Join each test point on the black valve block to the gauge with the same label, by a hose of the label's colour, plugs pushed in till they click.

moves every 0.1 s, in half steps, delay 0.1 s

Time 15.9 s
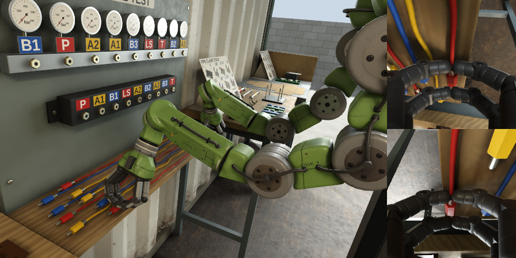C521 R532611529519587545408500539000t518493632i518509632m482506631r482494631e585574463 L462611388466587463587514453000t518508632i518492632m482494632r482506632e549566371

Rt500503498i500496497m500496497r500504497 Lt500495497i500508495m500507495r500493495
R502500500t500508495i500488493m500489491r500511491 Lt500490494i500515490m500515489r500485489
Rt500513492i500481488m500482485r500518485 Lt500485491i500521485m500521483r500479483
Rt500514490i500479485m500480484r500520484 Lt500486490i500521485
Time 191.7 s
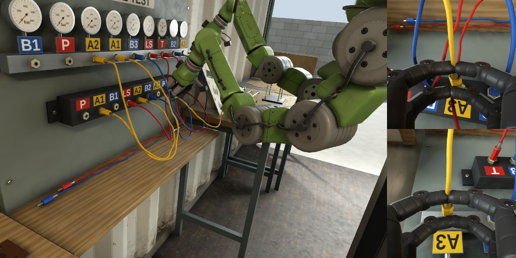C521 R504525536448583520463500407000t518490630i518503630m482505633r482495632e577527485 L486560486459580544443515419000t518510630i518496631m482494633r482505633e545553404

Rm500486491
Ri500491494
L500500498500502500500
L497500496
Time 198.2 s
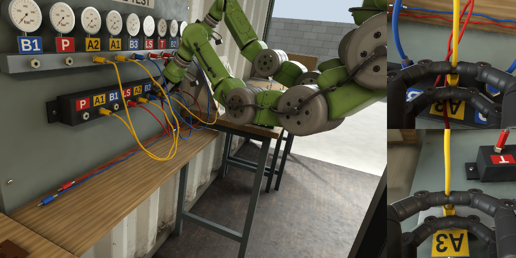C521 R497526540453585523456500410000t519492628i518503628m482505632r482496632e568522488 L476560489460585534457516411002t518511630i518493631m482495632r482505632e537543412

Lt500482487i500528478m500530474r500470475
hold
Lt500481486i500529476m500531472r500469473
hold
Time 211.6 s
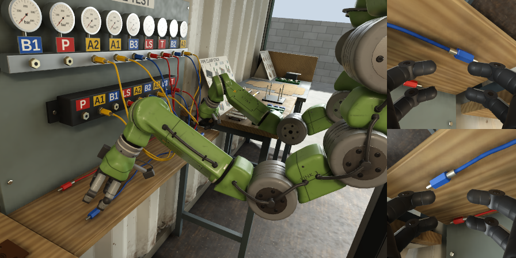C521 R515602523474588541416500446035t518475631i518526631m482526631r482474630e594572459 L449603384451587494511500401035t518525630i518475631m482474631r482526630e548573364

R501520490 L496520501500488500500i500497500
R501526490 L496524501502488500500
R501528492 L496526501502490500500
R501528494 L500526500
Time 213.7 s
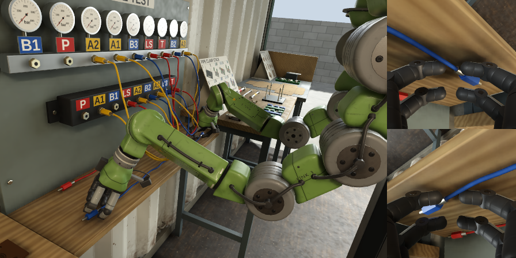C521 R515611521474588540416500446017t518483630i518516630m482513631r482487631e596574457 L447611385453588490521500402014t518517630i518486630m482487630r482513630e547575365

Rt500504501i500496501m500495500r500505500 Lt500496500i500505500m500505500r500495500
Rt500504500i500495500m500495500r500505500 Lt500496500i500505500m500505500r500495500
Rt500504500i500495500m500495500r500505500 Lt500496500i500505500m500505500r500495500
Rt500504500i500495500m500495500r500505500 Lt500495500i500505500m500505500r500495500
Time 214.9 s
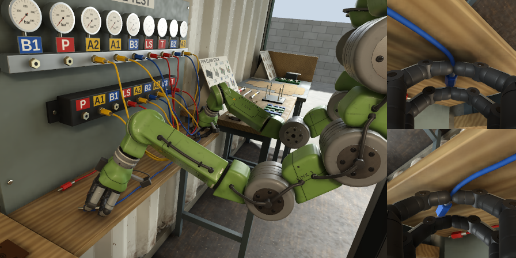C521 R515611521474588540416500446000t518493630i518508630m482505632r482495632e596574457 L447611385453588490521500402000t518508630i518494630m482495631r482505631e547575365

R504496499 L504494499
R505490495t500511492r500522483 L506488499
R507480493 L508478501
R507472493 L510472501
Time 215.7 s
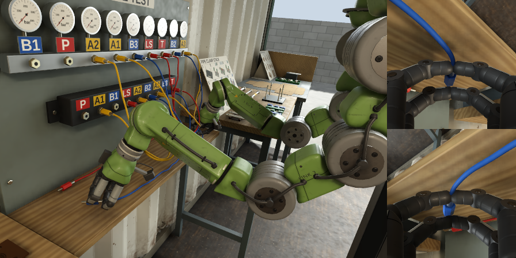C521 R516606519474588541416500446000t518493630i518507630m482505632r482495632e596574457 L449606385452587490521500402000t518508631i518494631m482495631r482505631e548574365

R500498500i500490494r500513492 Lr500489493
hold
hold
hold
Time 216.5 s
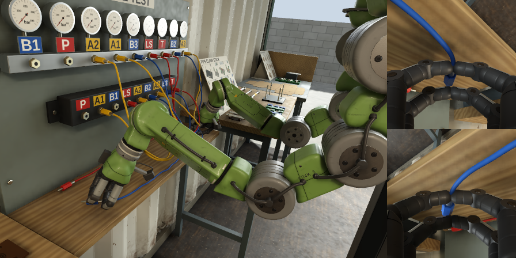C521 R516606519474588541416500446000t518493630i518507631m482505632r482495632e596573457 L449606385452587490521500402000t518508631i518494631m482494632r482505631e548574365

R571494458504490501500 L583494471501514504500t500493495i500512493m500513492r500488492
R582490450505490503500t500507495i500488493m500485490r500515490 L594490465501516506500t500492494i500514491m500515490r500486490
R584486448505488503500t500508494i500487491m500483488r500517489 L598488464499518504500t500490494i500515490m500517489r500484489
R580480451502488502500t500509493i500485489m500481486r500519487 L594480467499518504500t500489492i500517488m500519487r500482487
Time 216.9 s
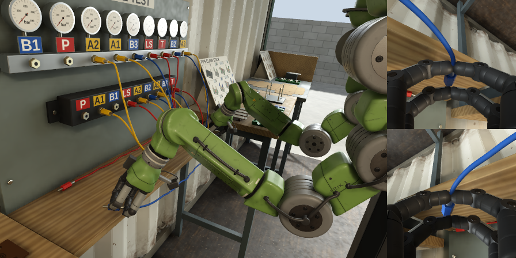C521 R531604510469586541420500441000t518493630i518507630m482505632r482495632e610576449 L467605379449586495511501401000t518508631i518494631m482495632r482505631e564578359

R569458456502488502500t500511492i500483488m500479485r500520485 L583458473499518504500t500488492i500519487m500520486r500481486
R557434462502488502500t500512492i500481487m500477483r500522484 L570432478499516504500t500487491i500521485m500522484r500479484
R537410475502490502500t500512491i500481486m500477482r500523483 L545408490498514502500
R515396488502492502500 L522394499500512502500
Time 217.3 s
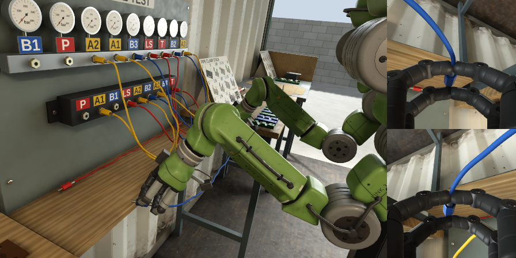C521 R544594501464584540425499433000t518493630i518506630m482505632r482495632e625575440 L483594374446584501498500400000t518508631i518494631m482495631r482505631e581577353

R496392499502492502500 L501388504501510504500
R486396502502494502500 L488388504501508506500
R478398505502496502500 L478388503501506508500
R472400504504496501500t500509494i500485491m500481487r500518488 L474390502501506510500t501488492i500518487m500519486r500481487
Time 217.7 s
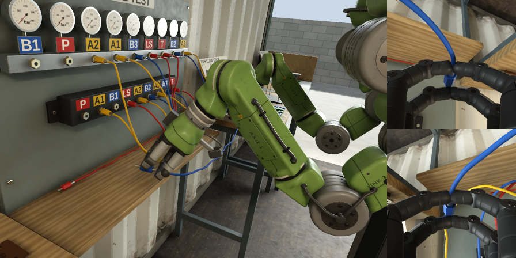C521 R543572501460583540429500430000t518493630i518506630m482505632r482495632e620570443 L483570374443582505492500400000t518508631i518494631m482495631r482505631e575572355

R467404494505496503500t500505497i500491495m500487492r500513493 L468392500499506510500t501492495i500513492m500514491r500486491
R459408481503494506500 L466396499499506510500t500494496i500510494m500511493r500489493
R450424458501492506500r500513492 L466408499501508510500
R443440435499490506500 L466422499503510510500
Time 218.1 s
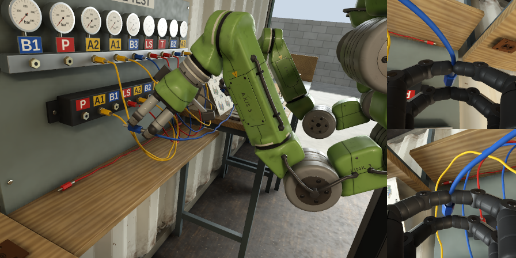C521 R535552499457581540431499427000t518493630i518506631m482505633r482495632e609560449 L476548375437578508487499401000t518508631i518494631m482495632r482505631e562562358

R441456419499490504500 L467438496501510508500
R441468411497490505500t500506496i500489494m500485491r500514491 L471450496501510506500
R443478409497488505500i500490494m500486491r500513492 L473458498501512504500
R443482407497488506500t500507495i500488493m500484490r500515490 L473464498501512504500
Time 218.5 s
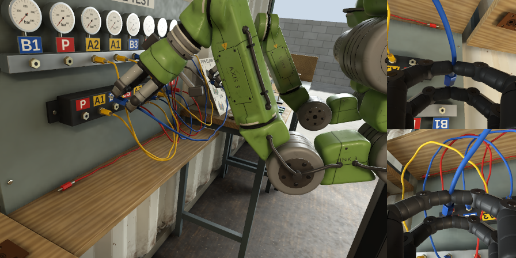C521 R522544481452580536436496423000t518493631i518506631m482505633r482495632e601553448 L468536374435575513480500402000t518508631i518494631m482495632r482505631e552554359

R443488405497488505500t500508494i500487491m500482488r500517488 L475472497501510504500
R443492405495488505500t500510493i500485490m500481486r500519487 L478474499503510504500
R445492407495488505500t500511492i500483488m500479484r500521485 L478476499502510502500
R445492405495488505500t500512492i500481487m500477483r500522484 L477476497500510502500
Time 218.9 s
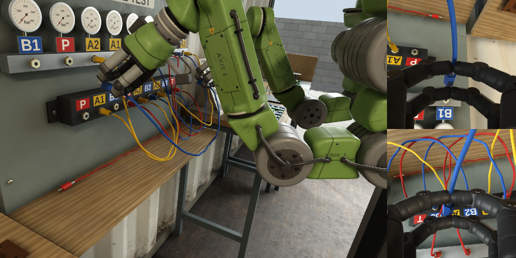C521 R509541461447579530443493418000t518493630i518506630m482505632r482495632e593551444 L463530374435573519472500404000t518508631i518494631m482495632r482505631e545550358

R443494405495490505500t500512491i500480486m500476482r500523483e459488469 L478476499500510502500
R441496407495490505500 L476476499500512502500
R439498409495488505500 L474478500500512502500
R438500414495488505500 L472480502500510502500
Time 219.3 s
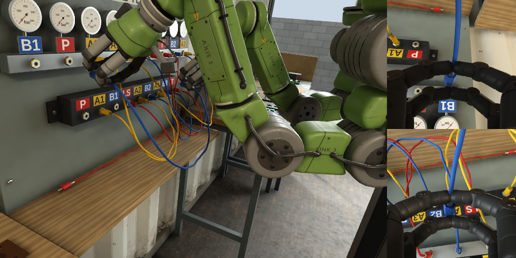C521 R497540441443579524449489415000t518493630i518506630m482505632r482495632e584548437 L457526374436573524464500407000t518508631i518494631m482495632r482505631e539545357

R435504422494488503500 L468478504500508500500
R433508434496490503500 L467482509500508498500
R430520459496492501500 L460488516497506496500
R428532488494494499500 L452494521495504493500
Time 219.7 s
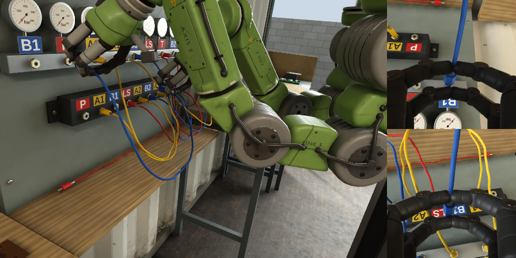C521 R482542425441579518455486412000t518493630i518506630m482505632r482495632e573546430 L449522375439574528458500409000t518508631i518494631m482495632r482505631e532540356

R429542516494494499500 L449500525495502491500t500493496i500511493m500513492r500488493
R436546531496494499500 L449504529495500491500t500491494i500513491m500515490r500486490
R446548536498492498500 L457506528495496491500t500490494i500515490m500517489r500484490
R456546532498492500500 L463506521495494493500t500489492i500517488m500518487r500482487
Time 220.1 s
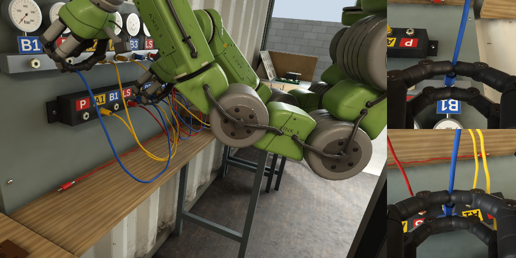C521 R467551426443581513459485410000t518493630i518506630m482505632r482495632e565546431 L438523380445579526457500410000t518508631i518494631m482495632r482505631e523533359

R466544529498490502500 L470506518497494494500t500488491i500519486m500520485r500480486
R471538526500490502500 L476506515497494496500t500489492i500517488m500518487r500482487
R484524516 L487502510t500490493i500516489m500517488r500484489
L499498504500498500500t500494496i500510494m500512493r500489494
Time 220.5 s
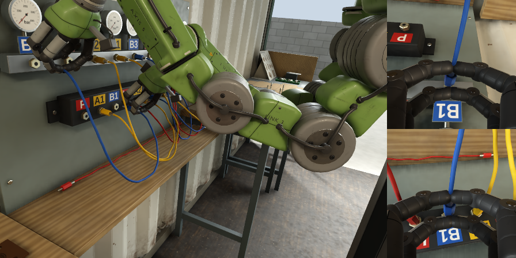C521 R460560431442581509464485408000t518493630i518506630m482505632r482495632e562549435 L431525384448583522461500408000t518508631i518494631m482495631r482505631e517529362

Rt500509494i500485490m500481487r500518488
Rt500505496i500491494m500486491r500513492 Lr500489493
hold
R503498504
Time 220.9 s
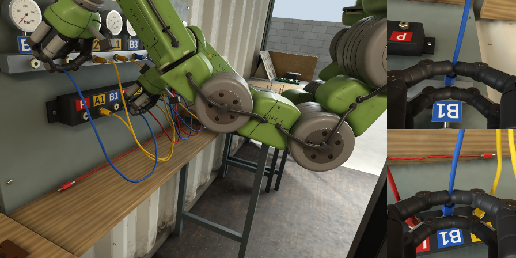C521 R459560431442581509465485408000t518493630i518506631m482505632r482495632e562549435 L431525384448583522462500408000t518509631i518494631m482495632r482505631e517529363

R503498506m500486491
L505498503
L505498503
R504498501
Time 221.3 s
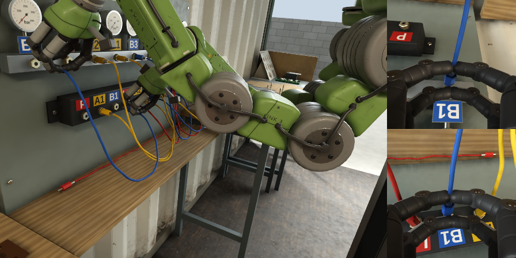C521 R459560432442581509465485408000t518492630i518506630m482505632r482495632e562549436 L431525384448583522462500408000t518509631i518494631m482495632r482505631e517529363

hold
hold
hold
hold
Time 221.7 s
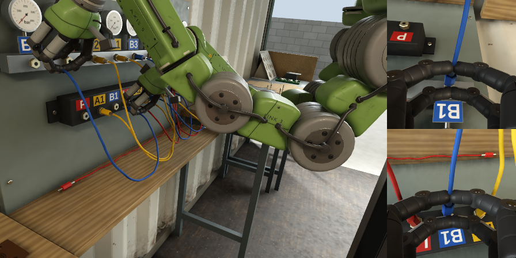C521 R459560432442581509465485408000t518492630i518506630m482505632r482495632e562549436 L431525384448583522462500408000t518509631i518494631m482495632r482505631e517529363

hold
hold
hold
R496498503497492494500 L496498503497494496500
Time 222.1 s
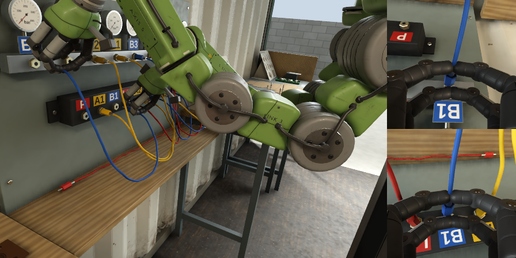C521 R459560432442581509465485408000t518492630i518506630m482505632r482495632e562549436 L431525384448583522462500408000t518509631i518494631m482495632r482505631e517529363

R488498504494486489500 L489498506497490492500
R485498506t500507496i500490494m500485491r500514491 L485498510497492494500
R485498508t500506496i500491494m500486491r500513492 L489500510
R491496507 L493498505
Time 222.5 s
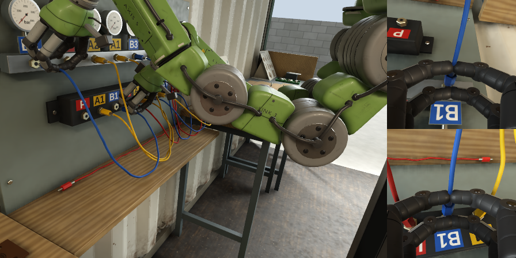C521 R457560433446584504470484406000t518492630i518506630m482505633r482495632e558546437 L428526385450585518466500406000t518509631i518494631m482495632r482505631e515526365

R495496505 L496494503
R496498503 L499496504
R497498505 L499496504
R497498505 L495498505
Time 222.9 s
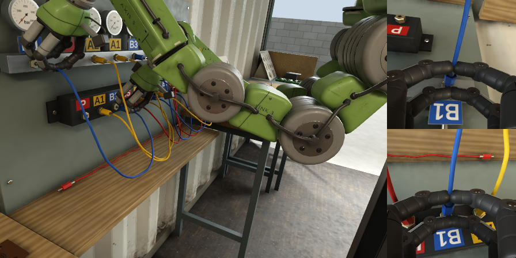C521 R455560433446584504470484406000t518492630i518506630m482505633r482495632e557545438 L427525386450585518466500406000t518509631i518494631m482495632r482505631e513525365

R495498507 L495498507
R493498507 L495500507
R491500509500502500500t500507496i500489493m500484490r500515490 L493500507500502500500t500493496i500511493m500513492r500488492
R489500510500504500500t500509495i500487492m500482488r500517489 L489502508500504500500t500491495i500513492m500515490r500486491
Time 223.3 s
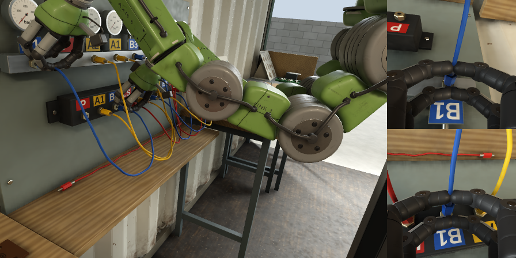C521 R454560434446584504470484406000t518493630i518506630m482505633r482495632e556544438 L425525387450585518466500406000t518509631i518494631m482495632r482505631e512524366

R489502512500504500500t500510494i500485490m500480486r500519487 L489504508500504500500t500490494i500515490m500517489r500484489
R489500510500504500500t500511493i500483489m500479484r500521485 L491504507t500489493i500517489m500518487r500482488
R491500509t500512492i500481487m500477482r500522483 Lt500488492i500519487m500520485r500480486
Rm500476482r500523483 Lt500486491i500520485m500522483r500479484
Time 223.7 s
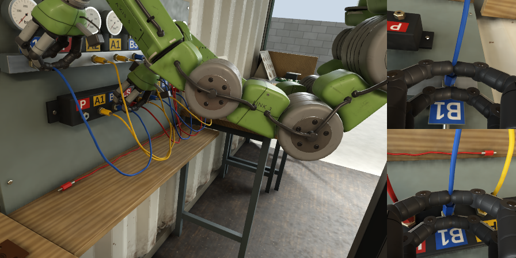C521 R453560435446584505467484407000t518493630i518506630m482505632r482495632e554543438 L424525387450585519464500407000t518508630i518494630m482495632r482505631e511524366

hold
Rt500512492 Li500520486
hold
R495500507500502500500t500516488i500475480m500471475r500529475 L495502505500502500500t500482487i500526479m500527477r500473477
R491502509500510500500t500517487i500474479m500470473r500530474 L493502507500508500500t500481486i500527477m500528475r500472475
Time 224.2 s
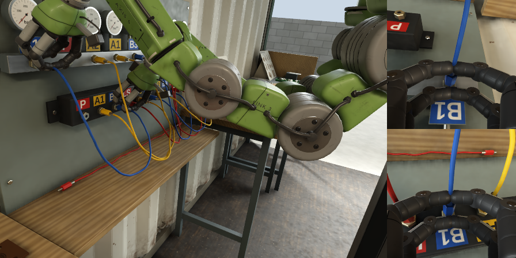C521 R453560435446584505467484407000t518493629i518506630m482505632r482495632e554543438 L424525387450585519464500407000t518508630i518495630m482495631r482505631e511524366

R487502512500514498500t500517487r500530473 L491504509500512500500
R486502514500514498500i500474479 L487506510500510500500
R479502521 L482508513500506500500
R472506528502504500500 L474510520500504500500
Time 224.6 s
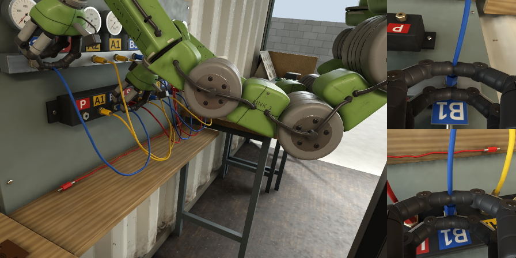C521 R452560435448585508459484410000t518494628i518506629m482505632r482496632e553542437 L424526387452585522459500409000t518508629i518495629m482495631r482505631e510523365

R470506530i500474480 L474512520
Rt500517489i500474481 L476514519i500527479
hold
hold
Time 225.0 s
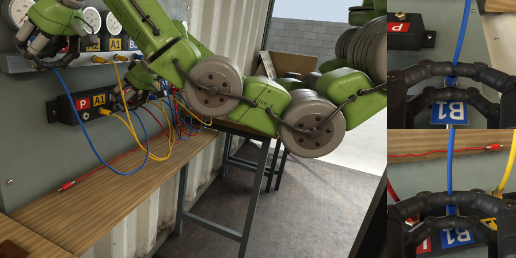C521 R451560436448585509458484411000t518494628i518506628m482505632r482496632e552541438 L423526388452584523457500410000t518507629i518495629m482495631r482505631e509523365

hold
L484510512
hold
hold
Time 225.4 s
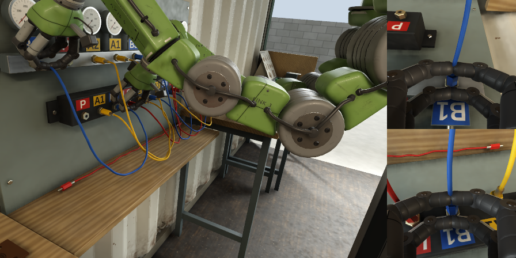C521 R451560437448585509458484411000t518494627i518506628m482505632r482496632e552541438 L422526389452584523457500410000t518507629i518495629m482495631r482505631e509523366

hold
hold
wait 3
R487504510
R496506501
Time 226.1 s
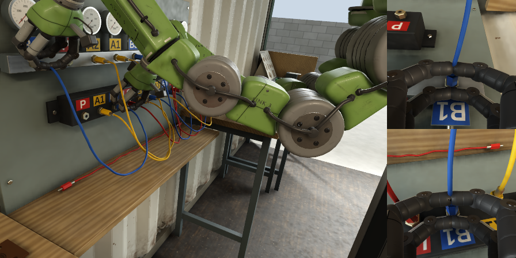C521 R451560437448585509458484411000t518495627i518505627m482505632r482496632e552541438 L422526389452584523457500410000t518507629i518495629m482495631r482505631e509523366

R490506503500500500500
R481506511
R474506520
R468508529
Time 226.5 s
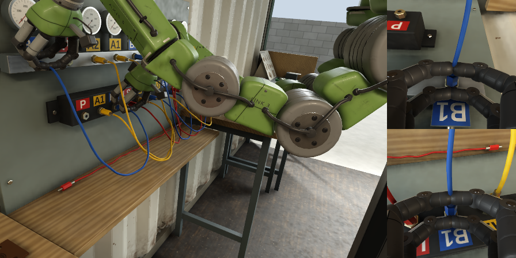C521 R452561436448585510458484411000t518495628i518505628m482505632r482496632e552542437 L422526389452585523457500410000t518507628i518495629m482495631r482505631e509523366

R470508528
hold
hold
hold
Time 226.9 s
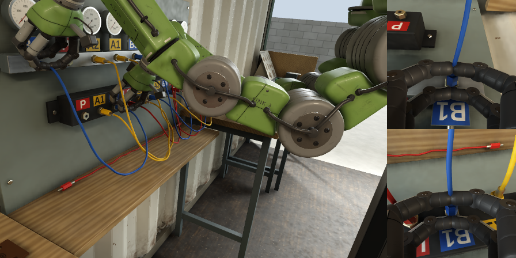C521 R450561437448585509458484411000t518495627i518505627m482505632r482496631e551541438 L422526389452584523457500410000t518507629i518495629m482495631r482505631e509523366

R491500511 L493504505
R505494503t500511493i500480487m500475479r500524480 L502498500t500487491i500522484m500523480r500477481
R504494501t500498499i500497497m500494492r500505492 L502498500t500500497i500504495m500505492r500495493
R506490501t500485502i500514502m500514498r500486498 L504494499t500513501i500486501m500486499r500514499
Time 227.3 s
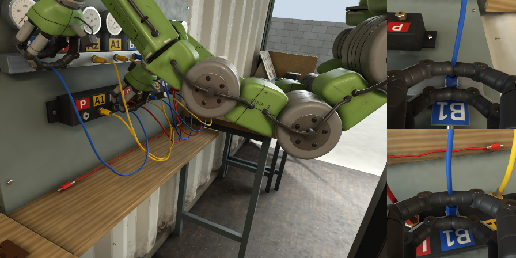C521 R451561436448585510457484411000t518494628i518505628m482505632r482495631e553542437 L423526388452585523457500410000t518508629i518495629m482495631r482505631e510523365

R510482501t500481504i500520503m500519500r500481500 L510484497t500516502i500481501m500481500r500519500
R518472496t501482504i500520503 L517472494500500502500t501516503i500479503
R533472487500500502500t500493501i500511501m500510501 L532474486501500506500t500507501i500488501
R546476482503500504500t500500499i500503500 L547478475503500508500t500501500i500497500
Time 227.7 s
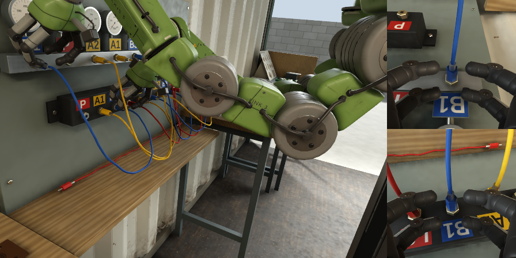C521 R453557436447584510457484411033t518474632i518524631m482522631r482478631e554542437 L424523388451584523457500410032t518524631i518477630m482478630r482521630e510522365

R567478473503500506500i500499500 L566480465506500511500i500501500m500499500
R584474468503502506500 L581480457508500513500
R596474467505502507500e529518490 L592486451508500515500e576538465
R601474472505502507500e567528485 L596492449506498515500e550518479
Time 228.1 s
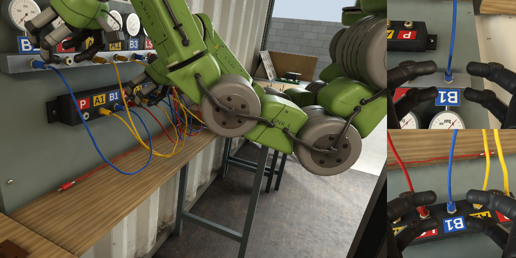C521 R468552430444582512458484411032t518476631i518524631m482524631r482476631e562547434 L438519379444578527457500410032t518524630i518476630m482476631r482524630e519529360

R604482494505504505500 L594514451506492511500e577556475
R604486524504508501500 L587538458505486507500e582568483
R596492552504510499500 L576564467500482502500
R586498571504510497500 L565580475497478496500
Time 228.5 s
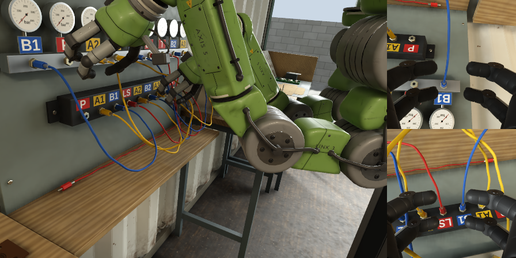C521 R489548431441579516455485412032t518476631i518524631m482524631r482476631e577553433 L457523369435572525464500407032t518524630i518476630m482476631r482524630e536541354

R576502583503510495500 L556592480499476492500
R570504587503512494500 L548598483499474490500
R565504592505512493500 L541600488496476488500
R563506594505512493500e550498527 L535602491498478488500
